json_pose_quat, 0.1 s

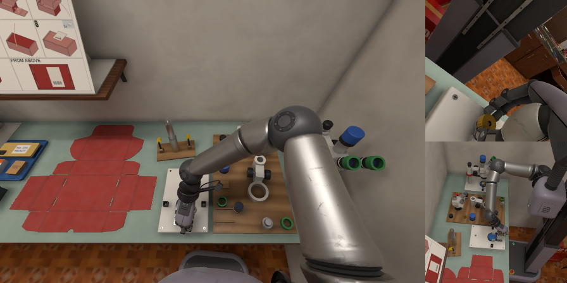R 251 91 47, 1 0 -100, -98 19 0, 18, tips 13 23 105, 20 52 106, 6 55 105, -8 34 55. Base. Camera 124 6 683, 59 5 -81, 8 -100 0
{"arm": {"position": [0.251, 0.091, 0.047], "rotation": [0.003, -0.637, 0.771, 0.000], "gripper": 0.018, "thumb": [0.013, 0.023, 0.105], "index": [0.020, 0.052, 0.106], "middle": [0.006, 0.055, 0.105], "ring": [-0.008, 0.034, 0.055]}, "base": [0.000, 0.000, 0.000]}

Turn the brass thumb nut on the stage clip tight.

{"arm": {"position": [0.250, 0.091, 0.045], "rotation": [-0.003, -0.623, 0.782, -0.001], "gripper": 0.001, "thumb": [0.013, 0.036, 0.101], "index": [0.019, 0.047, 0.104], "middle": [0.005, 0.050, 0.103], "ring": [-0.008, 0.034, 0.053]}}
